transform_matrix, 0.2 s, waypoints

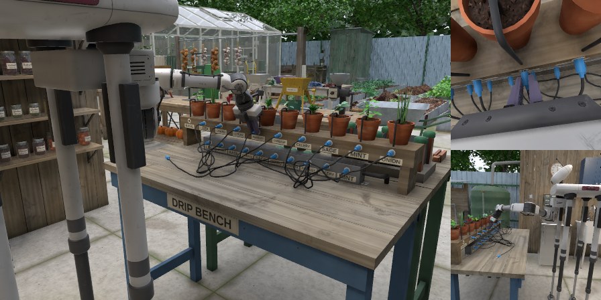R 843 71 143, 48 1 -88, 2 -100 0, 12. Base. Camera -272 -782 438, 71 65 -26, 67 -74 -1
matrix: 0.879 0.019 0.476 0.843 0.015 -1.000 0.011 0.071 0.476 -0.003 -0.879 0.143; gripper: 0.012
base: 0.000 0.000 0.000

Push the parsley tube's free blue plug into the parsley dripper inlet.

matrix: 0.869 0.019 0.494 0.856 0.015 -1.000 0.012 0.072 0.494 -0.003 -0.869 0.142; gripper: 0.000
